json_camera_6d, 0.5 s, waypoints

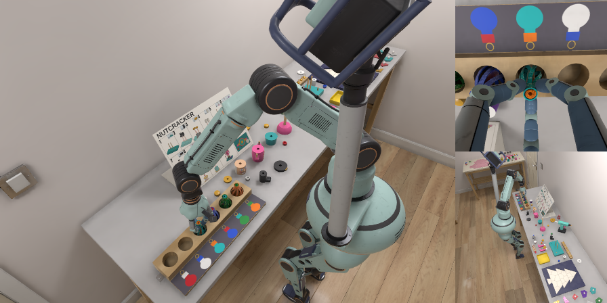R -103 253 1021, 7 71 70, -95 27 -18, 17, tips 0 -17 146, 13 8 147, -15 9 146. Base. Camera 970, -6 -71 -70
{"arm": {"position": [-0.103, 0.253, 1.021], "rotation": [0.319, 0.650, -0.690, -0.946, 0.269, -0.184], "gripper": 0.017, "thumb": [0.000, -0.017, 0.146], "index": [0.013, 0.008, 0.147], "middle": [-0.015, 0.009, 0.146]}, "base": [0.000, 0.000, 0.000]}

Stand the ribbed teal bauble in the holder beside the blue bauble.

{"arm": {"position": [-0.103, 0.253, 1.021], "rotation": [0.319, 0.650, -0.690, -0.946, 0.269, -0.184], "gripper": 0.025, "thumb": [0.000, -0.021, 0.147], "index": [0.018, 0.010, 0.147], "middle": [-0.020, 0.011, 0.146]}, "base": [0.000, 0.000, 0.000]}
